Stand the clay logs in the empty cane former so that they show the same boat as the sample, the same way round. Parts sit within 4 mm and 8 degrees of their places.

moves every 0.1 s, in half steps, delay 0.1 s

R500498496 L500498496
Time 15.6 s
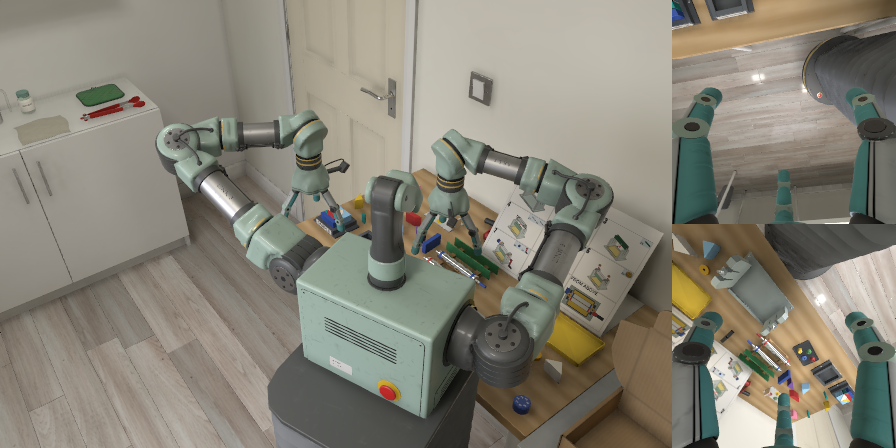C537 R551726526500600500418500557142t500418647i571541647m429541647e610677488 L473722549500600500582500443142t500582647i571459647m429459647e405663533

B501502500
B502506500
B504512500
B506519500
L496498502 B508526500
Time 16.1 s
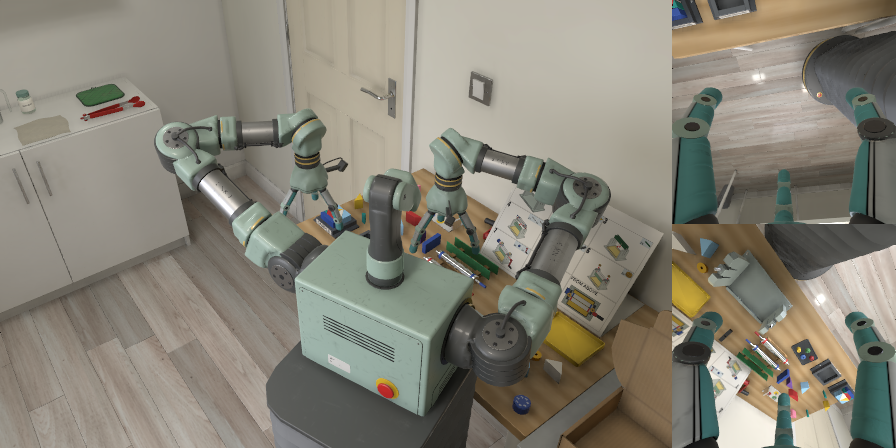C537 R550726528500600500418500557142t500418647i571541647m429541647e608677491 L472722551500600500582500443142t500582647i571459647m429459647e403663535

B510532500
B513538500
B514543499
B516548499
B517552500
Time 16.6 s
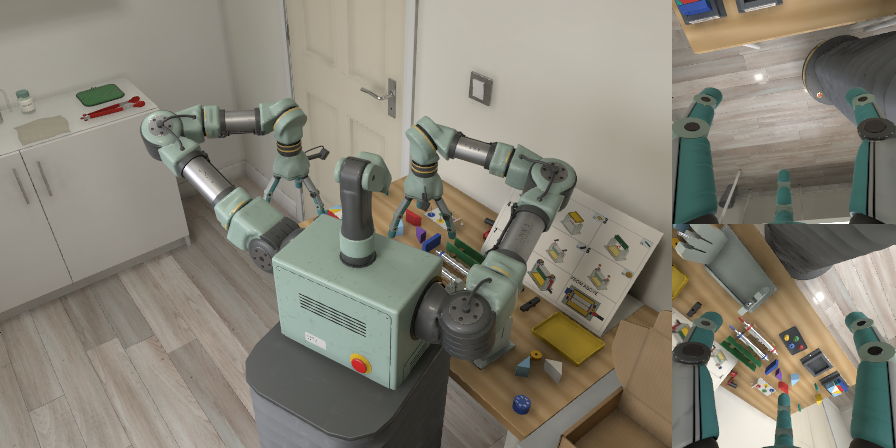C537 R538726544500600500418500558142t500418647i571541647m429541647e597677505 L460722568500600500582500443142t500582647i571459647m429459647e392663550

B518556500
B519559500
B520562499
B521564500
B521565499
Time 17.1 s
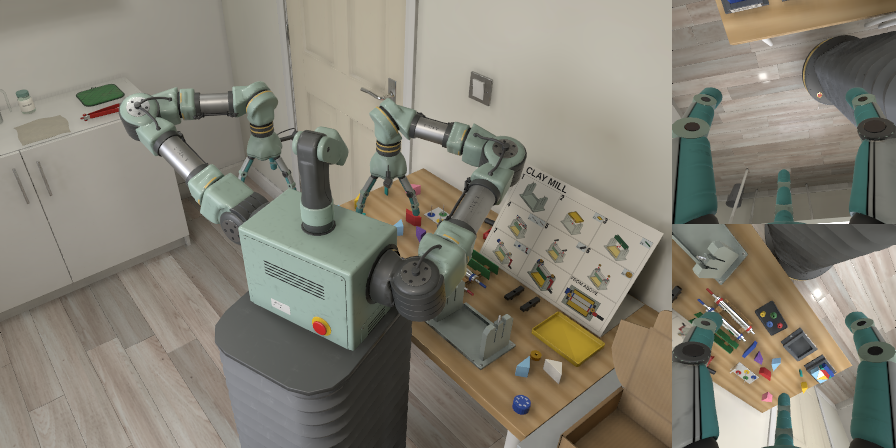C537 R519726569500600500418500558142t500418647i571541647m429541647e579677529 L441722593500600500582500442142t500582647i571459647m429459647e374663574

B521566500
B521566499
B522565500
B521564499
B520562500
